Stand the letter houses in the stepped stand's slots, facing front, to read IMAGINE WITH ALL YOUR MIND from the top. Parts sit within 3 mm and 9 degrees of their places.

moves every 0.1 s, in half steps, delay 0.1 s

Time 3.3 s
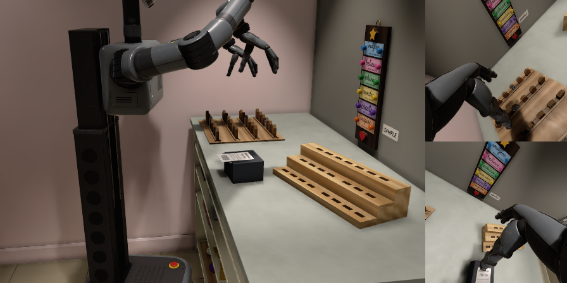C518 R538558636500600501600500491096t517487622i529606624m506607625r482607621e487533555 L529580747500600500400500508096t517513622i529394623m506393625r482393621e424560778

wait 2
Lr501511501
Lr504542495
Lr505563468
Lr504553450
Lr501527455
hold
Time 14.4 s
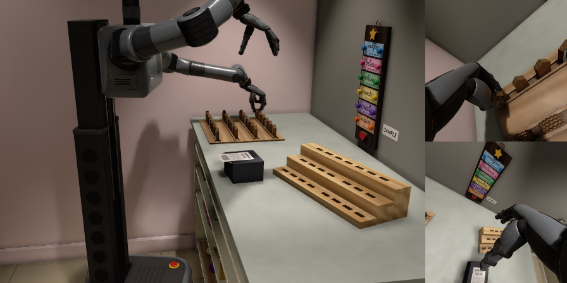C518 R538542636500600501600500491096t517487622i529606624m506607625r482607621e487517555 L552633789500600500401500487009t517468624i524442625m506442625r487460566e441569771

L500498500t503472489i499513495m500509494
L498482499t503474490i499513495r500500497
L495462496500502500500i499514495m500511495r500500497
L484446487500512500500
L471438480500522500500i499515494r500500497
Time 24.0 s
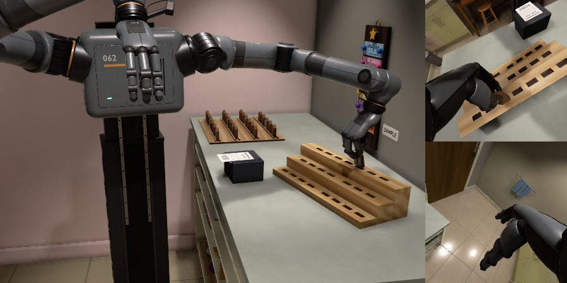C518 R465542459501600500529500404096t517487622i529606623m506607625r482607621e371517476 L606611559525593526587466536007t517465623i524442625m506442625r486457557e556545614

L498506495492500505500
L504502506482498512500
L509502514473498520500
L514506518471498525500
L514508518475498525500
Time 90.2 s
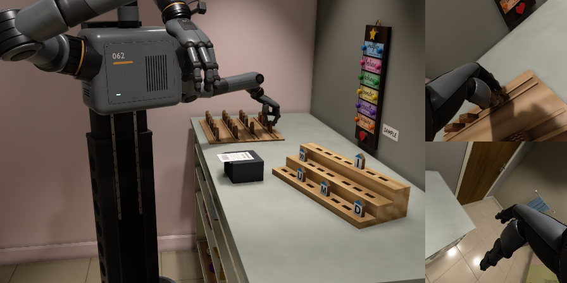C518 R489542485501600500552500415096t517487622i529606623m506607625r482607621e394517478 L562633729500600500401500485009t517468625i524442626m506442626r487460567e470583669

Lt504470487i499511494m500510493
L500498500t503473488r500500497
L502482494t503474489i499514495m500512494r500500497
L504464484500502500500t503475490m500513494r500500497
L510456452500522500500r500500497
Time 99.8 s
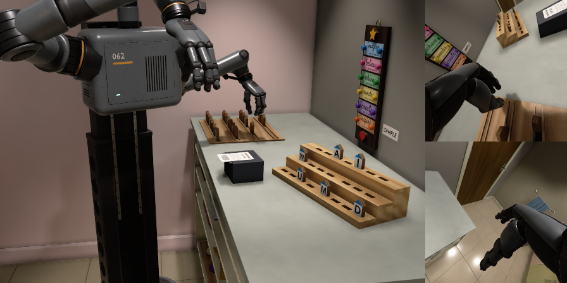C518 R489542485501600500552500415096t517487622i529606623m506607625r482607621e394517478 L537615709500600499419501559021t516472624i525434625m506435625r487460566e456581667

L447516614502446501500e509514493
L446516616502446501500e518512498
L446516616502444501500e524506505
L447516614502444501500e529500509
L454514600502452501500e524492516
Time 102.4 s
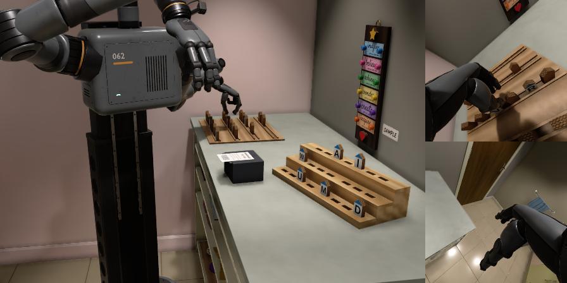C518 R489542485501600500552500415096t517487622i529606623m506607625r482607621e394517478 L516622740500600500401500485021t516472624i525434625m506435625r487460566e457588660

L502536484
L503544482497496501500
L501542486t500497500i500504500m500504500
L501532492500498500500t500494500i499507500m500506500e506514485
L500522496
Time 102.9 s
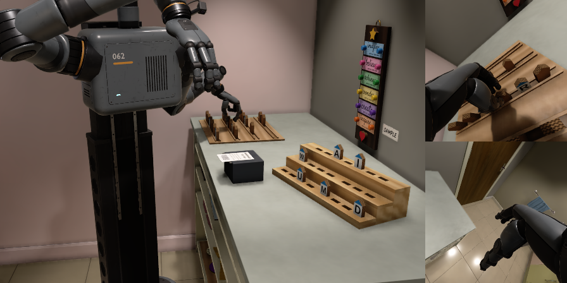C518 R490542485501600500552500415096t517487622i529606623m506607625r482607621e394517478 L517632737500600499402500483016t516470624i525437625m506438625r487460566e457592655

L500510500t500495500i499507500m500506500
Lt501500500i499507500m500506500
Lt501494498i500504498m500503498
Lt502483494i499508496m500506496r500499498
Lt503473490i499510495m500508495r500500497
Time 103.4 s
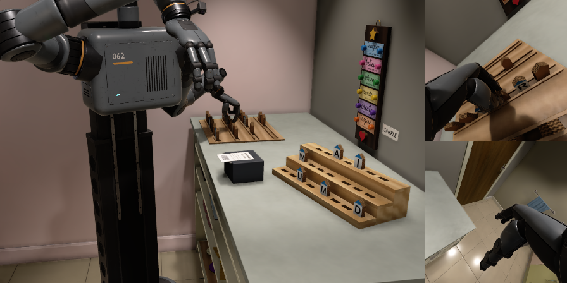C518 R489542485501600500552500415096t517487622i529606623m506607625r482607621e394517478 L517633737500600500402500482009t517467624i524442625m506442624r487460566e458593655

L500498500t503473489i499512495m500510495
L501482498i499513495m500511495r500500497
L501462498500502500500r500500497
L507442492500512500500
L516428481500522500500r500500497
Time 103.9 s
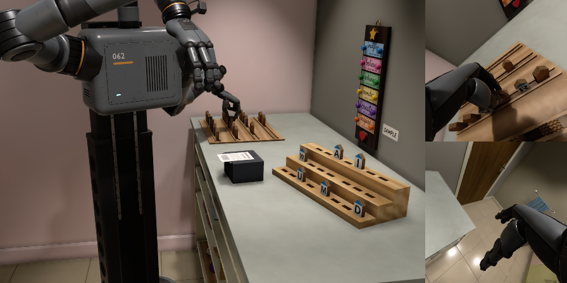C518 R489542485501600500552500415096t517487622i529606623m506607625r482607621e394517478 L518626736500600500401500486007t516465623i524442625m506442624r487460561e457591657

L531422465500530500500
L544424453500534500500
L556436440500538500500i499514494r500499498e517492517
L558446433500538500500
L563456428498538499500
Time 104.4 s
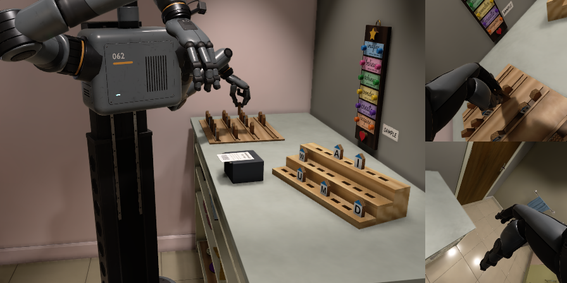C518 R489542485501600500552500415096t517487622i529606623m506607625r482607621e394517478 L530608723500600501401500517007t516465623i524442625m506442624r487459558e459588661

L561462425497538501500t504476490r500499499
L563468421498538499500
L561472421500538500500
L560478418500538500500e536504507
L559480416498538499500e538502508
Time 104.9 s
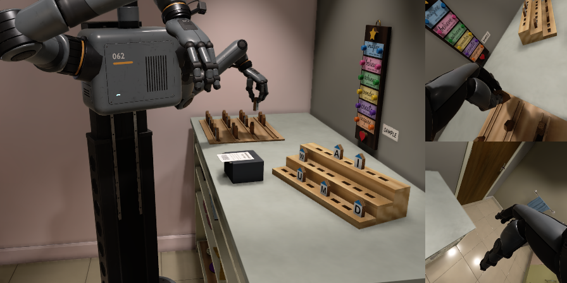C518 R489542485501600500552500415096t517487622i529606623m506607625r482607621e394517478 L546600702500600501414499550007t516465623i524442625m506442624r487458557e466587664

L558482413498538499500e521486517
L554486412500536500500e520482521
L549488412500536500500
L550488410498538499500e534488518
L549492407498538499500e533480521
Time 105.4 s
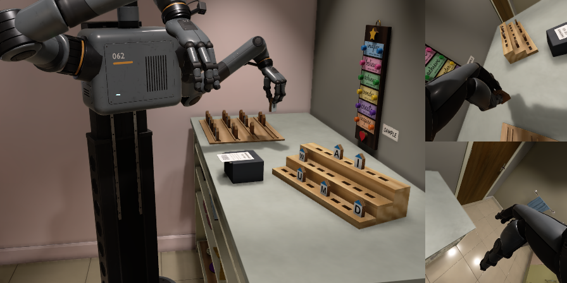C518 R489542485501600500552500415096t517487622i529606623m506607625r482607621e394517478 L561596678500600500436499577007t516465623i524442625m506442624r487458557e474584669

L545494406498536499500e537486515
L541496405498536499500e548496504
L537498405500538500500e555502498
L536498402500538500500e551488507
L535498400498538499500e548476514
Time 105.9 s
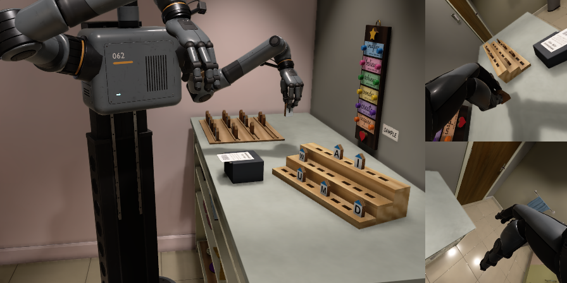C518 R490542485501600500552500415096t517487622i529606623m506607625r482607621e394517478 L572595652499600500467499594007t516465623i524442625m506442624r487458557e487581671

L530502402498536499500e554480506
L526504401500536500500
L524504400501536498500
L525504398498538499500
L521506397498538499500
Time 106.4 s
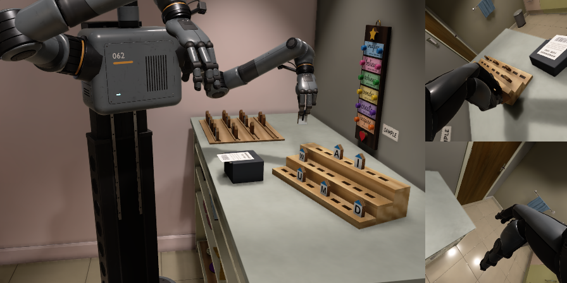C518 R489542485501600500552500415096t517487622i529606623m506607625r482607621e394517478 L579596625499600500501500600007t516465623i524442625m506442624r487458557e503578669

L518508398498536499500
L516510399498536499500
L512510397500538500500
L510512397501538498500
L510514399499536497500
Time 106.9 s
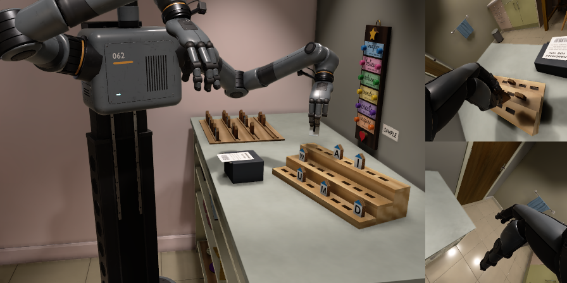C518 R490542485501600500552500415096t517487622i529606623m506607625r482607621e394517478 L583599597499600501536499593007t516465623i524442625m506442624r487458557e523576660

L508514398498536499500
L505516399498538499500
L503518398498538499500
L501520397498536499500
L499524397500536500500
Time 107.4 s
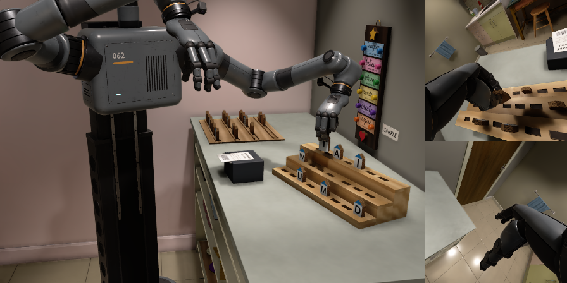C518 R490542485501600500552500415096t517487622i529606623m506607625r482607621e394517478 L585604570500600501566500576007t516465623i524442625m506442624r487458557e539573642

L498528400501536498500
L497530404504536495500
L496534411509534493500
L496538423510530491500
L497538441508524490500
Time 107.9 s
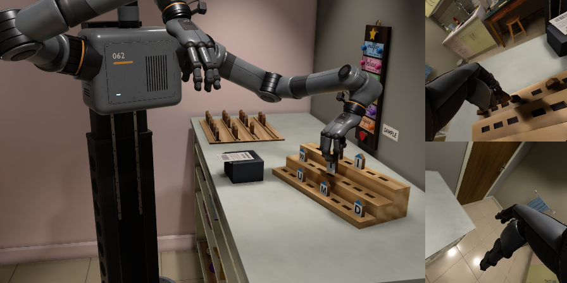C518 R490542485501600500552500415096t517487622i529606623m506607625r482607621e394517478 L585613545504600506586493551007t516465623i524442625m506442624r487458557e548572617

L497536464507518492500
L498528482504512495500
L498518493501508496500
hold
hold
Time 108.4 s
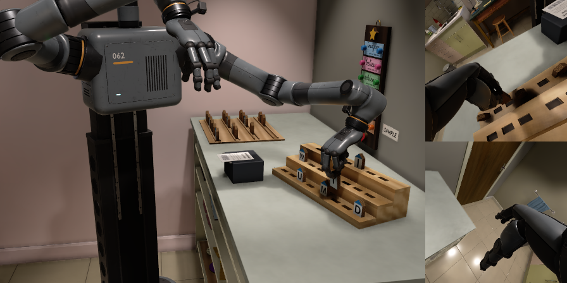C518 R490542485501600500552500415096t517487622i529606623m506607625r482607621e394517478 L584620540509599510591488541007t516465623i524442625m506442624r487458557e548573609

hold
L500500500
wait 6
L498500499
hold
hold
hold
L501526498510502491500
L501552496519504484500
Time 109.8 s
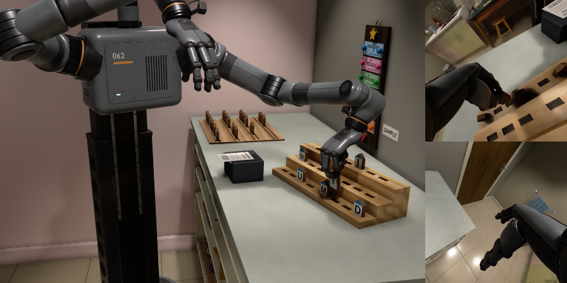C518 R490542485501600500552500415096t517487622i529606623m506607625r482607621e394517478 L584620540510599510590487541007t516465623i524442625m506442624r487458557e548573609

L497550492523504479500
L491534490521504478500
L488520487514502486500
L490512487
L495506490497500501500
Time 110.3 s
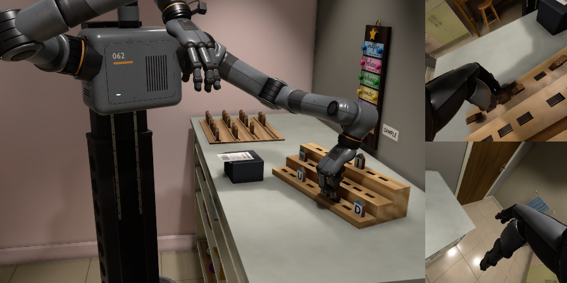C518 R489542485501600500552500415096t517487622i529606623m506607625r482607621e394517478 L583630538525593526588467534007t516465623i524442625m506442624r487458557e547575604

L500504494492500505500
L505504504482498512500
L509504516476498518500
L514506520472498521500
L514508518475500520500
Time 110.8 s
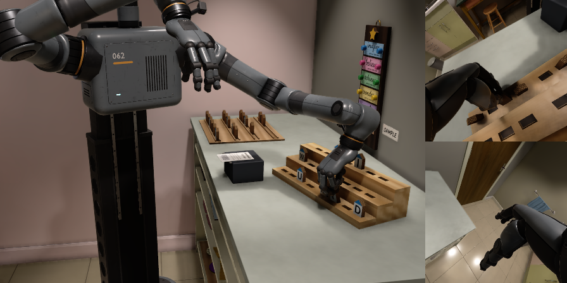C518 R490542485501600500552500415096t517487622i529606623m506607625r482607621e394517478 L584632539515598513590481539007t517465623i525442625m506442625r487458557e547576608

L509506510486500514500
hold
hold
L500502500500500500500
hold
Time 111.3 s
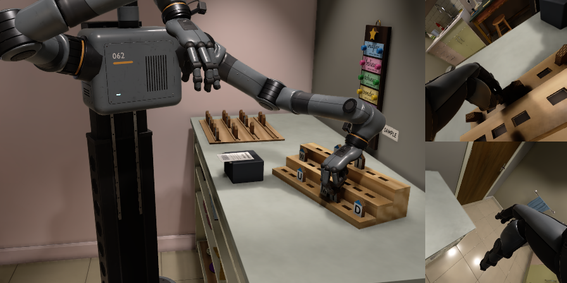C518 R489542485501600500552500415096t517487622i529606623m506607625r482607621e394517478 L585632540507600504591492540007t517465623i525442625m506442625r487458557e546576608

Lt502482493i499511496m500509495r500499499
L500500500t501494498i500504499m500503499r500500499
Lt500501500i500499500m500499500r500501500
L498498499t500501500i500498500r500501501
Lt500501500i500498500m500498500
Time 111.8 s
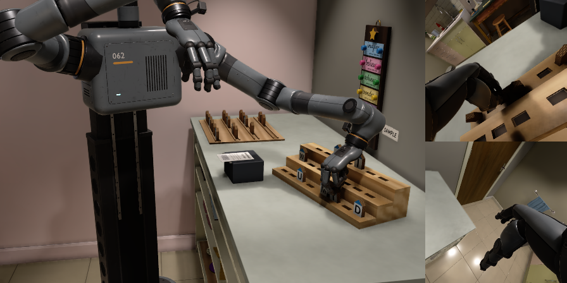C518 R489542485501600500552500415096t517487622i529606623m506607625r482607621e394517478 L585632540507600504591492540010t517467623i525441625m506441625r487458557e546576608

Lt500502500i500498500m500498500
L500494500t500503500i500497500m500496500
L498484499t500503500i500497500
L500474500499500504500i500497500r500501503
L501462503496500509500r500501505
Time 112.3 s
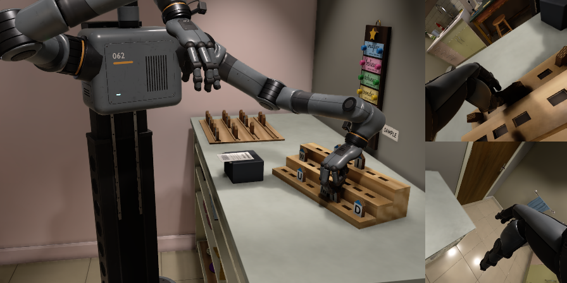C518 R490542485501600500552500415096t517487622i529606623m506607625r482607621e394517478 L585630540507600504591492540017t516470623i525437625m506437625r487458557e547575609

L502448505493496512500t500501500i500498500m500498500r500502506
L503440520495472509500r500500506
L502440539497446503500r500500504
L503442563499430502500r500500503
L503446581499422502500
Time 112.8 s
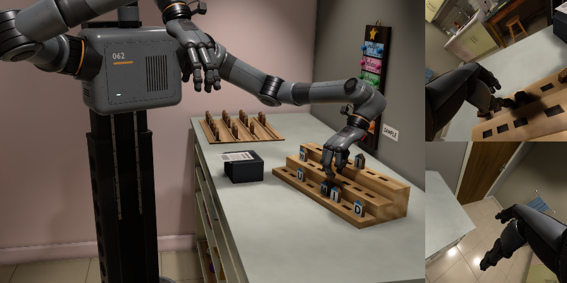C518 R490542485501600500552500415096t517487622i529606623m506607625r482607621e394517478 L586615547500600500573500568020t516471623i525435625m506434625r487460566e545574624

L504452589500418500500
L504458589500420500500
L503466581499428502500
L504476568499440502500
L502484550500456500500
